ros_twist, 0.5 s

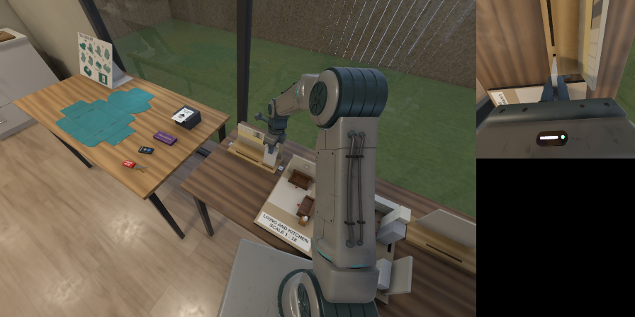R 573 197 143, 0 0 -100, 96 -28 0, 7. Base. Camera -4 173 777, 60 19 -78, 30 -95 0

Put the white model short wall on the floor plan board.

twist: {linear: {x: -0.013, y: -0.161, z: 0.200}, angular: {x: 0.00, y: 0.00, z: -0.89}}
gripper: {position: 0.000}
cmd_vel: {linear: {x: 0.000, y: 0.000}, angular: {z: 0.000}}
